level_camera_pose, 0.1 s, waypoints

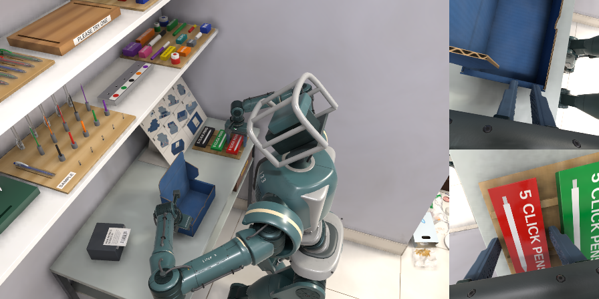R 47 1206 1345, 0 100 0, -95 0 31, 74. L -171 1154 818, 16 90 40, 93 0 -36, 21. Base. Camera 1984, -1 68 73, 100 1 0
R512802586500600500405500531074 L457788455516590540593500464021 B500500500

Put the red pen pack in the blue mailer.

R511802586500600500405500531051 L457791454516591540593500463020
